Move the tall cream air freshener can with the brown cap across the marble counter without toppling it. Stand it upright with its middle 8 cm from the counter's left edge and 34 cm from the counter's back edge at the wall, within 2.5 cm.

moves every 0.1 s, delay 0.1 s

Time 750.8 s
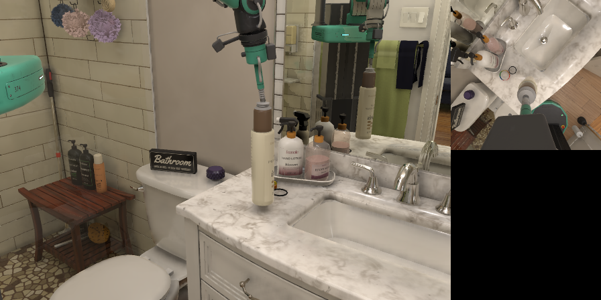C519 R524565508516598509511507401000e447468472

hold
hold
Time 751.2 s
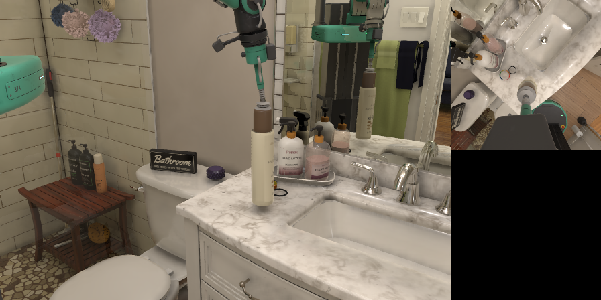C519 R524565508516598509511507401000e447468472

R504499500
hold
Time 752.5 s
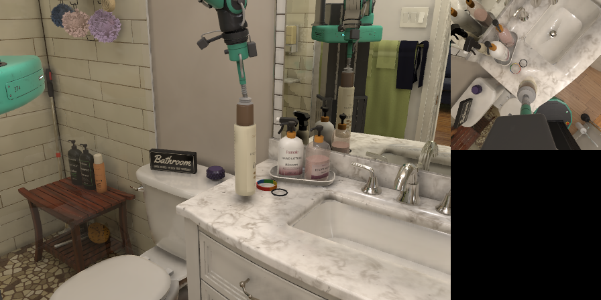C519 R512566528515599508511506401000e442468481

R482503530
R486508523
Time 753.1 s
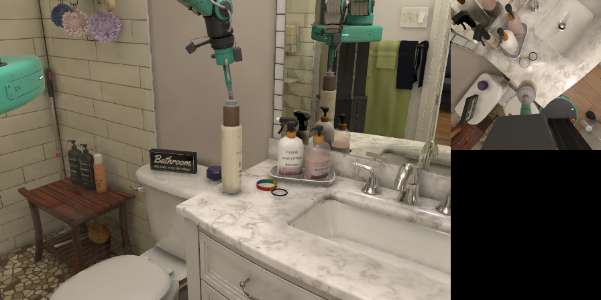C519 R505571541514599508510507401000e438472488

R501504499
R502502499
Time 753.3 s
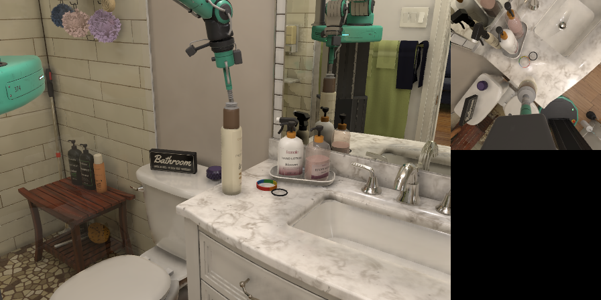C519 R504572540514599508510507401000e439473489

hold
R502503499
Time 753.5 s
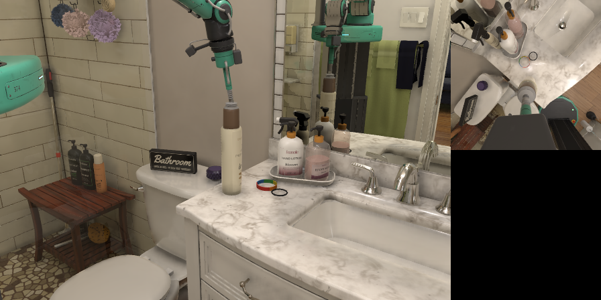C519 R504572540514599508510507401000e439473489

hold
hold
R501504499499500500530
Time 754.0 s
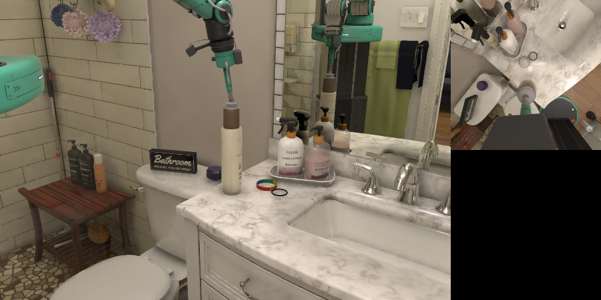C519 R505572541514599508510507401000e439474489

R500494498
R496484495
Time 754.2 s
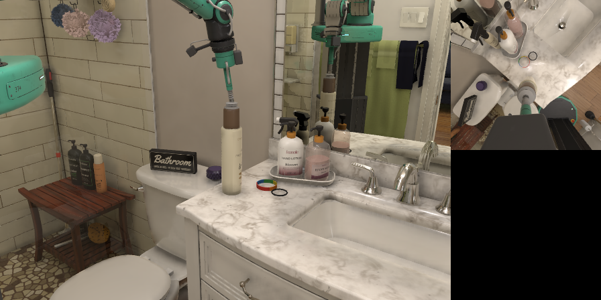C519 R505573541514599507510506401040e439474489

R492478492
R486477488
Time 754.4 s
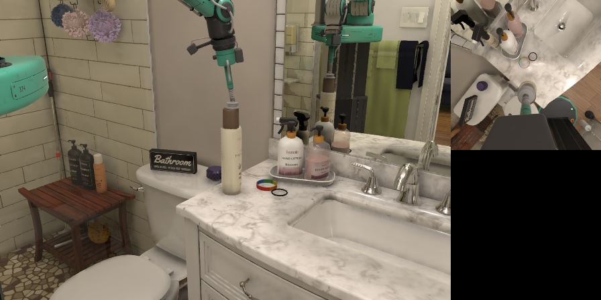C519 R505570541514599507510506401040e438470488

R481477485
R480481483
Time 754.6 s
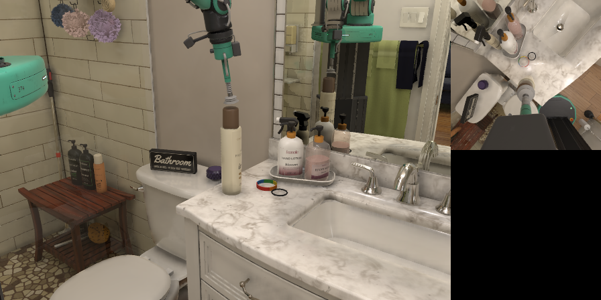C519 R503565538514599508510506401040e436464487

R481485484
R484491486
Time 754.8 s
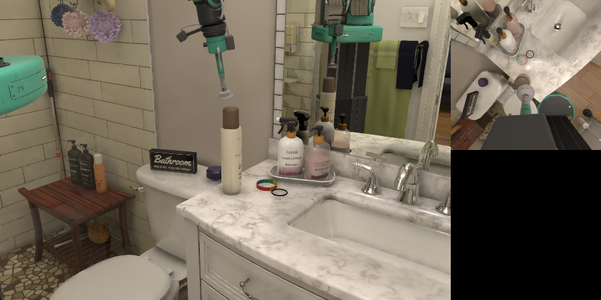C519 R498561535515599508511506401040e433457484

R488493490
R492496493
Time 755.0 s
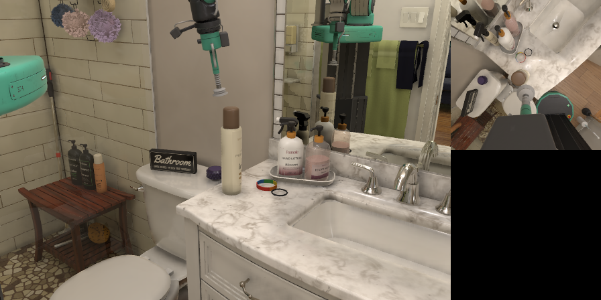C519 R495559532515599508510506401040e430453482

hold
hold
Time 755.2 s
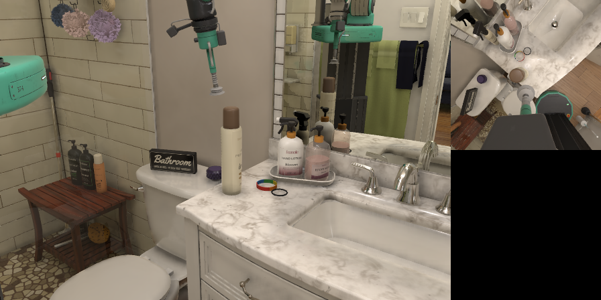C519 R493558531514599508510506401040e429451481

hold
hold
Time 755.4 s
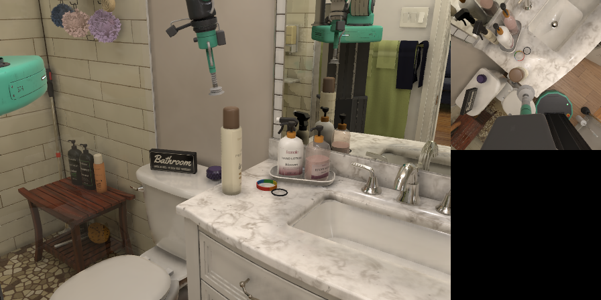C519 R493558531514599507510506401040e429451481

hold
R498498499
R497498499
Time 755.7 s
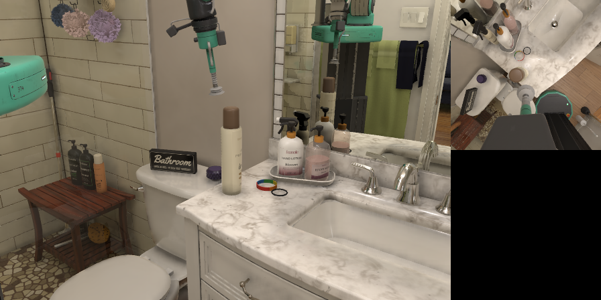C519 R493558531514599507510506401040e429451481

hold
R498499498
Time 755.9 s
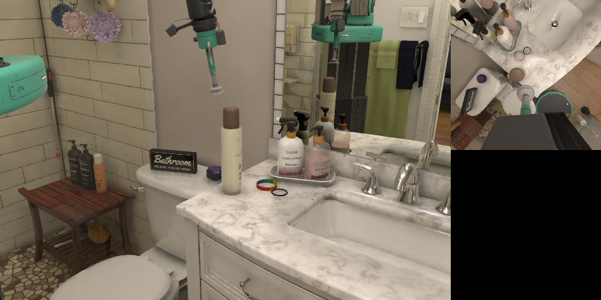C519 R493558531514599507510506401040e429451481

hold
hold
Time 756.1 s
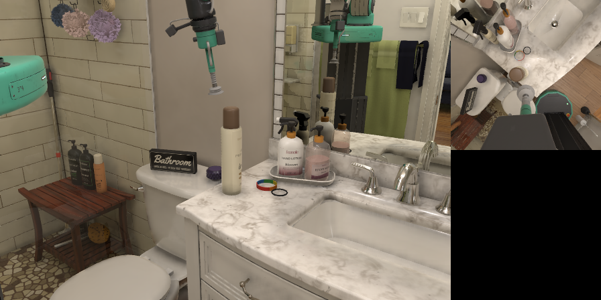C519 R493558531514599507510506401040e429451481

hold
hold
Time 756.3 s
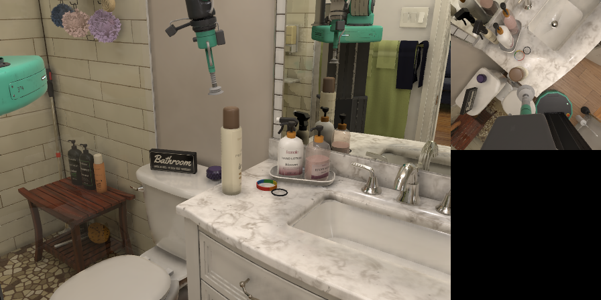C519 R493558531514599507510506401040e429451481

hold
hold
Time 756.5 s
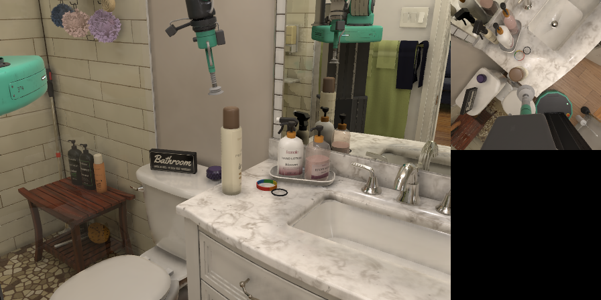C519 R493558531514599507510506401040e429451481

hold
hold
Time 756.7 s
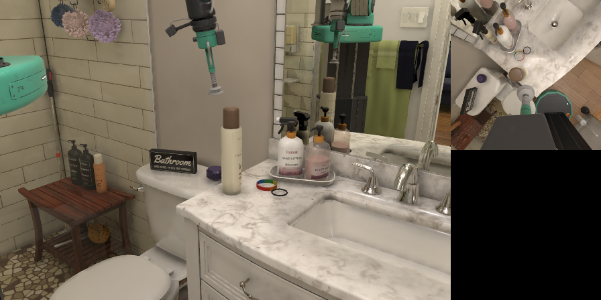C519 R493558531514599507510506401040e429451481

done
